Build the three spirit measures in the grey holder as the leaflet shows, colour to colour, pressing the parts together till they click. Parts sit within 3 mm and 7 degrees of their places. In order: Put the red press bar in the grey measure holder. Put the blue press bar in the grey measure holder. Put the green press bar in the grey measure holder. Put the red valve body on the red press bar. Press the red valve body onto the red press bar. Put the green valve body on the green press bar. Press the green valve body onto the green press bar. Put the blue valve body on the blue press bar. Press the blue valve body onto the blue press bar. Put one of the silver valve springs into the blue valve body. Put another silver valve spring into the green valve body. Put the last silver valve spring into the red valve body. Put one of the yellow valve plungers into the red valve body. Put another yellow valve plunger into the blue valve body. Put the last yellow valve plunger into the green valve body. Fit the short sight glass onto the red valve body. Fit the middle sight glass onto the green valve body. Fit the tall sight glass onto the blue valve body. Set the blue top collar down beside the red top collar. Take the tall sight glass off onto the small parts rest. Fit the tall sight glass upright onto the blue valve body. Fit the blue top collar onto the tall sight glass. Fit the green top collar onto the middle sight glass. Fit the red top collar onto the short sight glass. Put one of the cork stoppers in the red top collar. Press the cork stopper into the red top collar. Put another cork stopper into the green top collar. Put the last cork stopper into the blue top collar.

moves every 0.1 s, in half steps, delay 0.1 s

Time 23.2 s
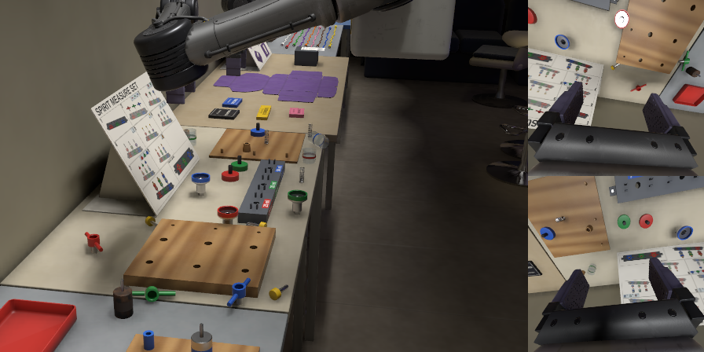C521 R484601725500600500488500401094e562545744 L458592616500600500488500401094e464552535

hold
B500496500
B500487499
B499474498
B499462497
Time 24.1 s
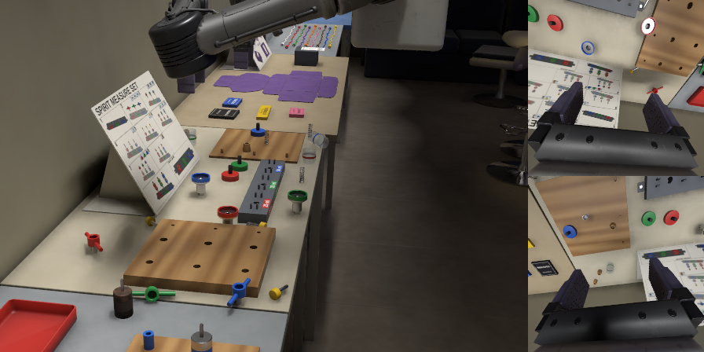C521 R490601755500600500487500401094e569545773 L462592646500600500487500401094e467552565

B499437495
B499441495
B500448496
B500457497
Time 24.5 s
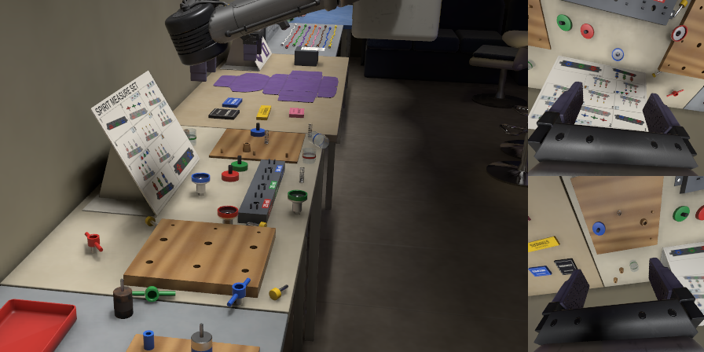C521 R496601782500600500486500401094e575545799 L466592674500600500486500401094e470552592

B500467498
B500479499
hold
hold
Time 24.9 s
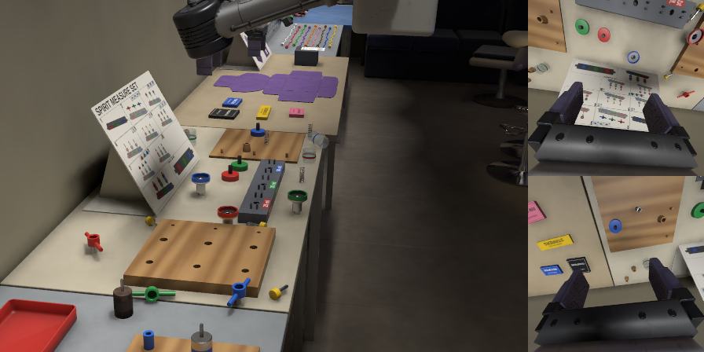C521 R498601793500600500485500401094e577545809 L468592684500600500485500401094e471552602

hold
hold
hold
hold
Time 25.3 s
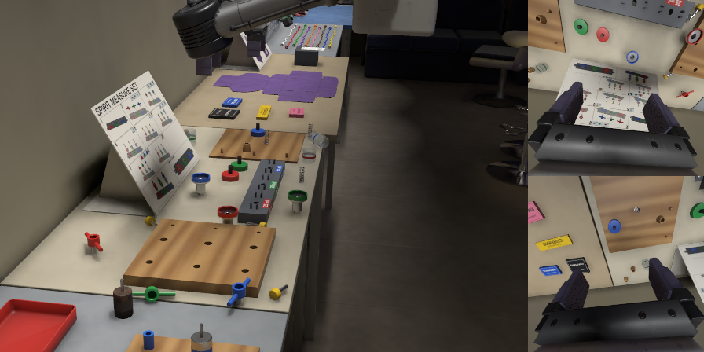C521 R497601792500600500485500401094e577545808 L468592683500600500485500401094e471552602

hold
R508488488500492500500 L491486483500502503460
R519484474500484500500 L479476461500506506460
R531514455500474500500 L463502432502510510460
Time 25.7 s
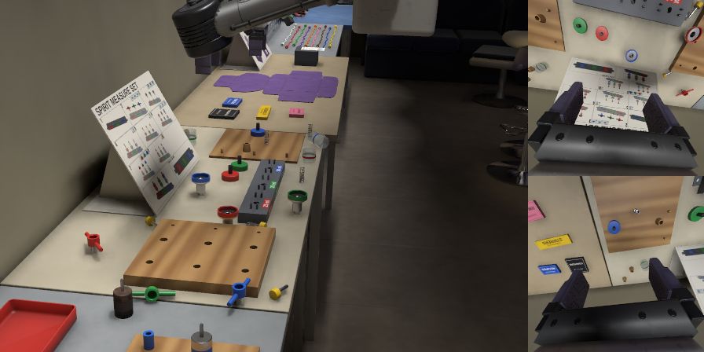C521 R499599789500600500491500400094e578542809 L466589679498600500483500401089e471550598

R544552439500464500500 L455538411503514511460
R551572432500458500500 L452558399502516513468
R549576434499458499500 L448560401503516514500
R546576436499460499500 L448562404506516514500e531504403
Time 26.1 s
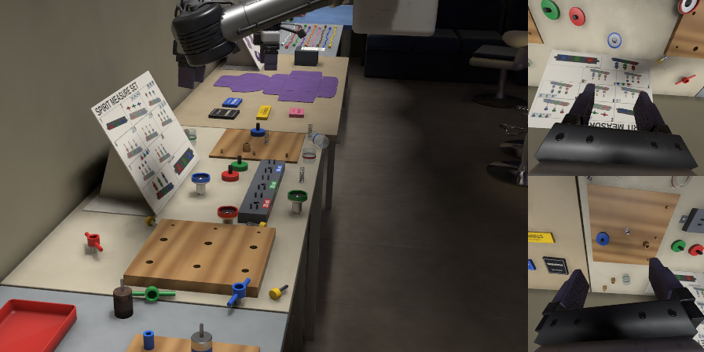C521 R509613776500600500520500402094e581545808 L455600659489599503472500404053e475552577

R546574436500462500500 L451562401506516514500
R540560447500468500500 L451560401503516514500
R529544461500476500500 L449560402503516514500
R512524481500486500500 L446560405506516514500
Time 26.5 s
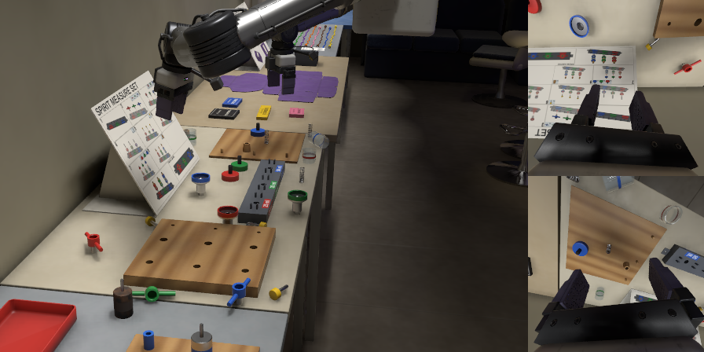C521 R518626764500600500543500410094e583553805 L444613637479597509460500408048e483553559

R504508493 L448560404507516513500
R500500500 L451560404507514513500e537498447
L451560404507514513500e533498457
L449560402507516513500e530502465
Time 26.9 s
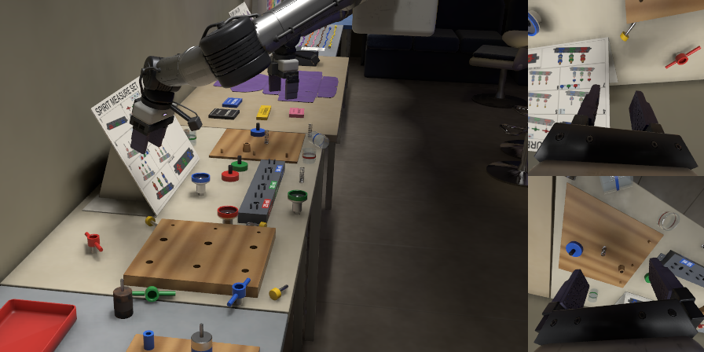C521 R518627763500600500545500411094e583554805 L433627616472595517450500413048e491554547

L451560404507516513500e525506474
L449560405507514513500e519512485
L449560405507514513500e513514495
L454558412509514511500
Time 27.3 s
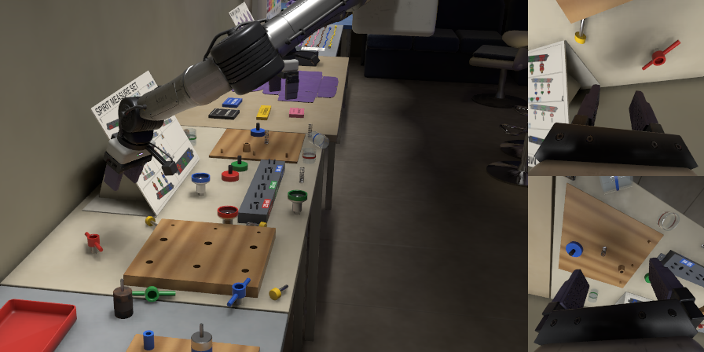C521 R518627763500600500545500411094e583554805 L422640595466591525440500420048e496556544

L457554421509514511500
L467550439506510508500
L478546460504506504500
L488530483503504503500
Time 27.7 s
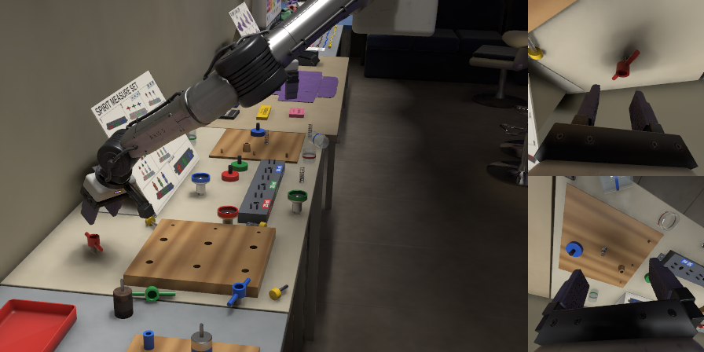C521 R518627763500600500545500411094e583554805 L415651580463587532434500425048e497564548

L496512496
hold
hold
L495518511501498499500
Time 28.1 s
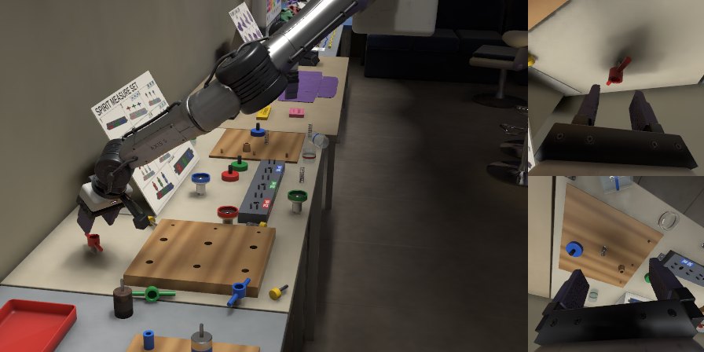C521 R518627763500600500545500411094e583554805 L415652580463587533433500426048e497565549

L486536517
L485542522
L483538517
L485530510
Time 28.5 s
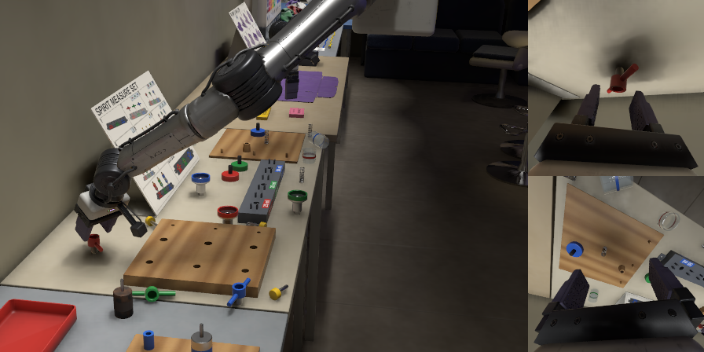C521 R518627763500600500545500411094e583554805 L411660583463587534434501425048e494572561

L490524507
L496512504
hold
hold
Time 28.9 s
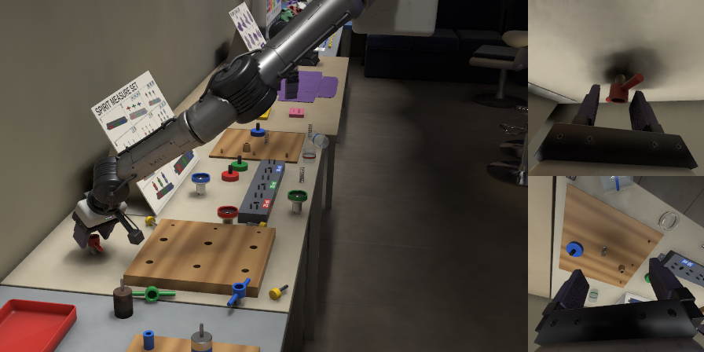C521 R518627763500600500545500411094e583554805 L410663585463587533434501425048e493575566

L499500499500500500460
L500500500500500500460
L500500500500500500460
L500500500
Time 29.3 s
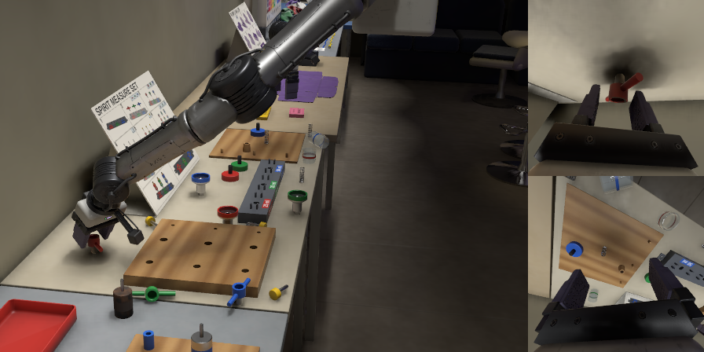C521 R518627763500600500545500411094e583554805 L410663584463587533434500425042e493575566

L499500501500500500460
L500500500500500500466
L500500500
hold
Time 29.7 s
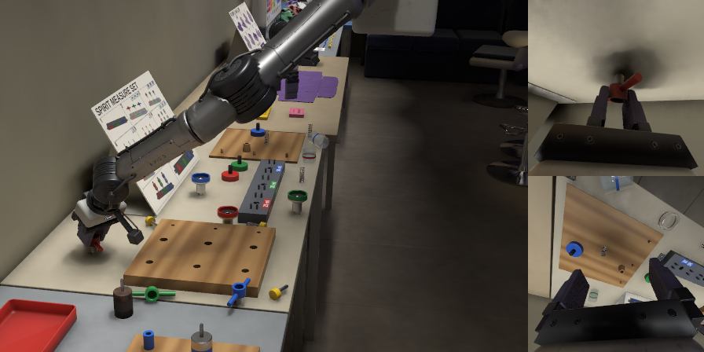C521 R518627763500600500545500411094e583554805 L410663584463587533434500425025e493575567

hold
hold
L512474508500502500500
L527452518499506501500
L557450532500514500500e519446410
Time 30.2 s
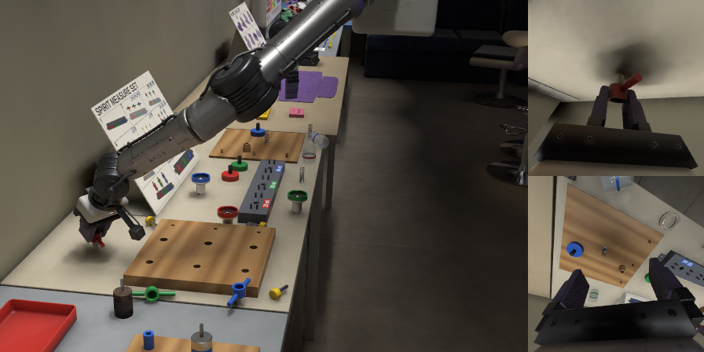C521 R518627764500600500545500411094e583554805 L413658586463587533432499426024e495570558

L588462556501522499500e522448422
L607474568501524499500e525458436
L612478571501526499500
L611480572501526499500
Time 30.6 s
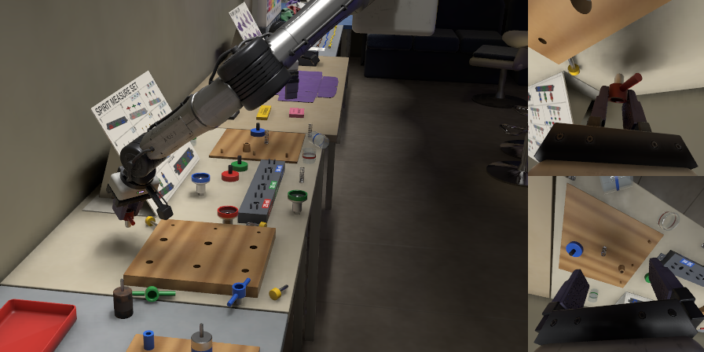C521 R518627763500600500545500411094e583554805 L433652600469587539421499439024e499561544

L609480571501526499500
L611480572501526499500
L612480571500526500500
L611480569500526500500
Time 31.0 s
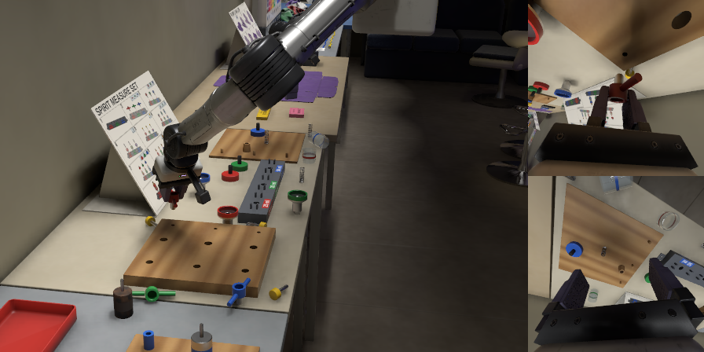C521 R518627763500600500545500411094e583554805 L457647615477587544411500455024e505561538

L609480571501526499500
L608480569501526499500
L608482569500526500500
L608488569500526500500
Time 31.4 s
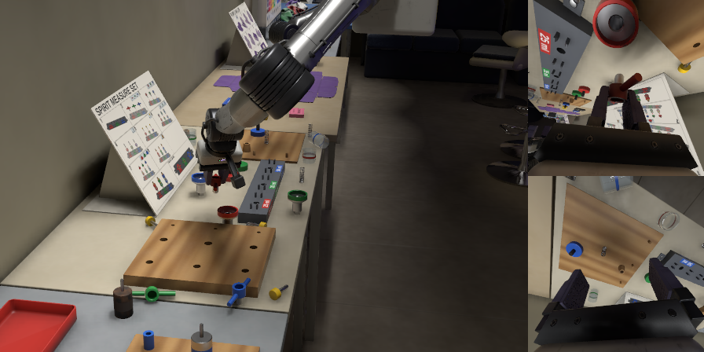C521 R518627763500600500545500411094e583554805 L481643630487587548404500473024e509565539

L602498567500524500500e502534524
L579520550501518499500
L552544533501512499500
L527556515500508500500
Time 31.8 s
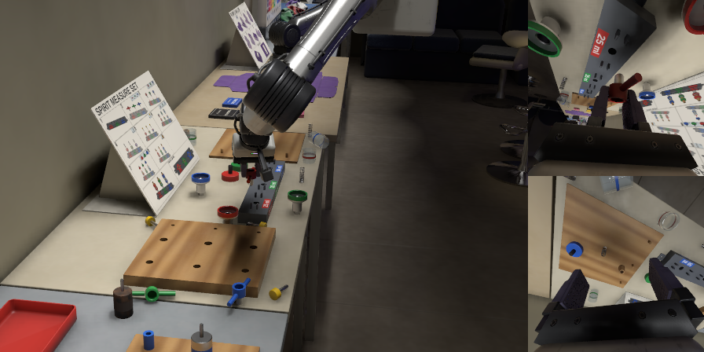C521 R518627763500600500545500411094e583554805 L498647641494587550401500487024e510573544

L511552505
L501532501
L500512500
hold
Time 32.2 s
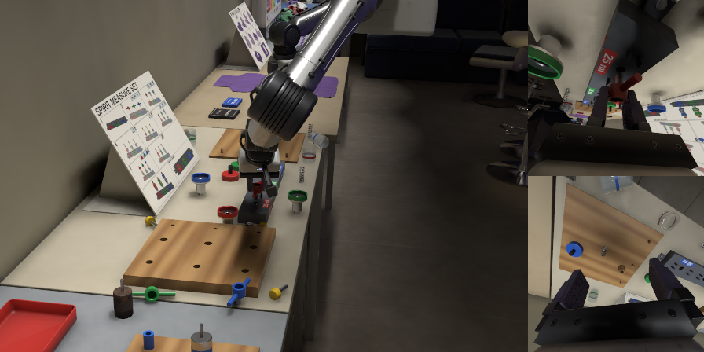C521 R518627763500600500545500411094e583554805 L500654642494587550401500489024e511577547

hold
hold
L500508500
L500518500501498499500
L501522501
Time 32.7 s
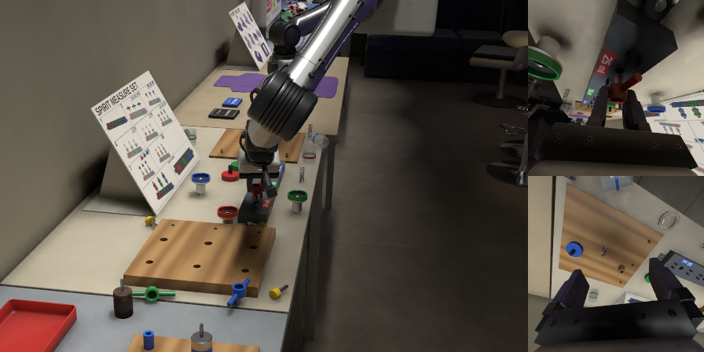C521 R518627763500600500545500411094e583554805 L499656642494587550401500488024e511578547

L500520500
L500520500
L501520501
L501512501
